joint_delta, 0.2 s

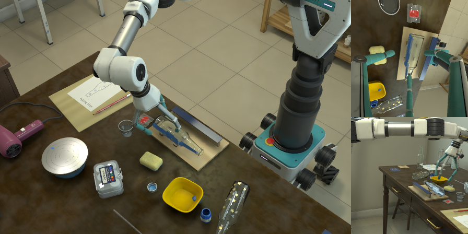R joints 103 32 -109 60 -67 95 46, 612 -184 110, -32 6 -95, -88 35 32, 92, tips 0 -53 199, 45 26 199, -45 26 199. Torso joints 263. Camera 1181 463 1087, -47 -48 -74, -70 72 -3

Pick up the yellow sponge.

R517510498520491448691499t500500500i500500500m500500500
